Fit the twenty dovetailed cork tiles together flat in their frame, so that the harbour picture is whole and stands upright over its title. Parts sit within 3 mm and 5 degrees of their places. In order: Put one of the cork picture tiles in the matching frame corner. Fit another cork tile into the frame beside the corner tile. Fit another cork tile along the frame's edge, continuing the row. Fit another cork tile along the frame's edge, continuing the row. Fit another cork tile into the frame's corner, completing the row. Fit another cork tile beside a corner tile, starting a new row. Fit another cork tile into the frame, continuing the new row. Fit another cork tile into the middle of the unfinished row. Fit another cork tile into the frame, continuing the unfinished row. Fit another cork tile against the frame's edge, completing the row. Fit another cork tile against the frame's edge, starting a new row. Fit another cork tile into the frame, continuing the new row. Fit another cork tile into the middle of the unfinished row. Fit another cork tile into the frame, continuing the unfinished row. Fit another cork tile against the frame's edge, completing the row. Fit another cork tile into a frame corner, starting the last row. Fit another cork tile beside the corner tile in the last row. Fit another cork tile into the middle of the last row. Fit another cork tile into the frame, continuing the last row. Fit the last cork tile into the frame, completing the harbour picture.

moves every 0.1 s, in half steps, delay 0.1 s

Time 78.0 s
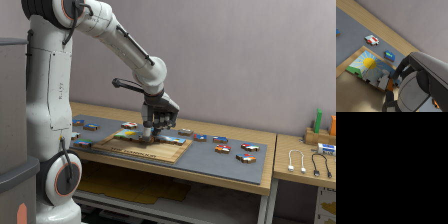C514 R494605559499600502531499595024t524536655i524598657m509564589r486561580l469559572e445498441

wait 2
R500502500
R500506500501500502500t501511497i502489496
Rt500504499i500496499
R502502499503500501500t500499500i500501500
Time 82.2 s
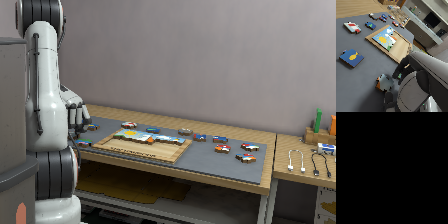C514 R422606558502600499597498475028t524533655i524601657m509562605r486557594l470555584e427507473

R502508499t501509500i501494500
Rt501512500i501489500
R501498497i501489500
Rt500502498i500496498r500500499
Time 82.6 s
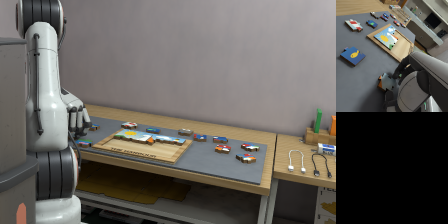C514 R422608558501600498597498476022t524537656i524598658m509562605r486557594l470555584e427507473

Rt500508495i501492495m500500496r500500496l500501497
Rt501513493i503487493l501500496
R501488497t501514494i502487494m500500495r500500496l501501496
R501470497t501515495i502486495m500500495r500500496l501501496
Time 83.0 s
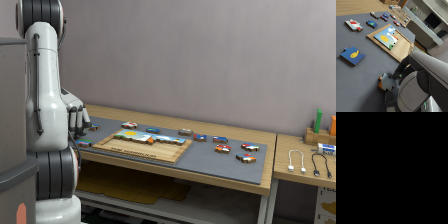C514 R422608558502600498597498475022t524536655i524598657m509562601r486557590l470556581e427507473

R512462497501494502500i502486494r500500496
R529462497503486501500m500500496r500501496l500501497
R557472496502474499500m500500496r500501496l500501497
R583482496502458499500
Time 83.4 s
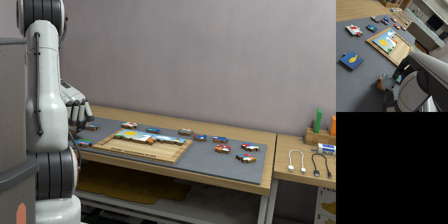C514 R426601558501600500599499483022t524536655i524598657m509562596r486558585l470557577e431504466

R605490493502446499500m500500496r499501496l500501497
R618494492502440499500
R624498491502438499500m500501497r499502498l500501498
R624498491504436498500
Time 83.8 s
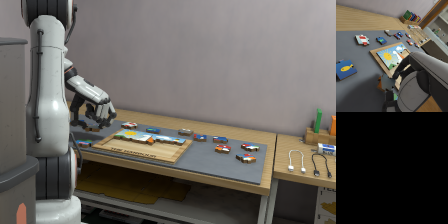C514 R449599557500600499597500524022t524536655i524598657m509562591r486558581l469559573e441499447

R620496491506438498500m500502498r500502499l500501499
R614496492506442498500
R601498492503450497500
R579498493503462497500
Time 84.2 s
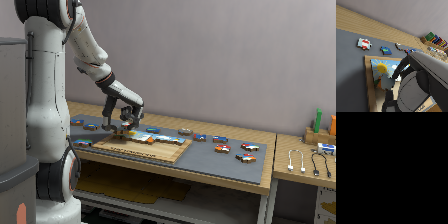C514 R474599556499600500576501564023t524536655i524598657m509564589r486560580l469560572e442498433

R561498496504470498500
R557498496504472498500
R557498496504472498500
R555500497502474499500
